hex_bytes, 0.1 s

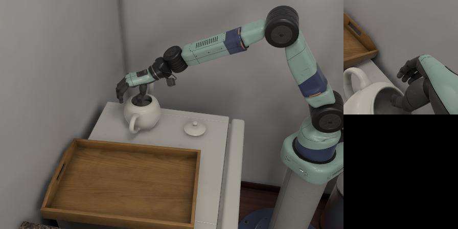R -159 856 1082, -38 92 -8, -90 -39 -19, 37, tips 15 20 124, 21 73 125, 4 72 125, -12 73 122, -27 74 109. Camera 975, 0 65 76, 100 0 0

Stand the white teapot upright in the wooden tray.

8017FB844800800800B218008108008007EE8008007E88008007E88008007E5800
